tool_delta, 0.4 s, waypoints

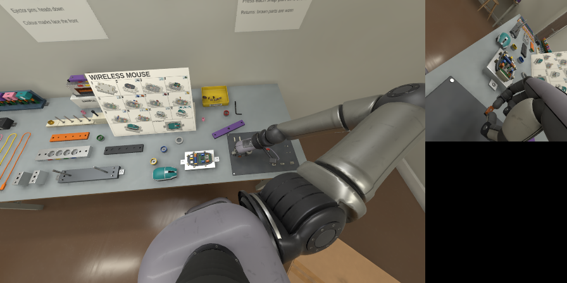R 120 640 247, -4 100 -2, -100 -4 1, 2, tips 15 29 90, 15 50 91, 5 36 58, -8 34 52. Base. Head -20 64. Camera 685, 0 90 45, 100 0 0

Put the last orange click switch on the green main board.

R491600494501508484499t500502499i500499500m500500500r500500500 B500500500 E502498
